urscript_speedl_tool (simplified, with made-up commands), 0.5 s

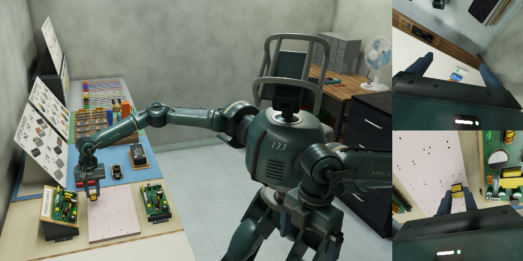R -402 816 1141, 1 100 0, -96 1 -27, 28. L 238 549 575, 0 100 0, 56 0 -83, 110. Base. Camera 865, 0 43 90, 100 0 0

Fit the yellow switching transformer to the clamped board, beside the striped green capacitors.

right: speedl(in_tool([0.001, -0.107, -0.043, 0.01, -0.02, 1.40]), a=5)
right: rq_move(255)
left: speedl(in_tool([0.000, 0.000, 0.000, 0.00, 0.00, 0.00]), a=5)
left: rq_move(0)
set_base([0.000, 0.000, 0.000])
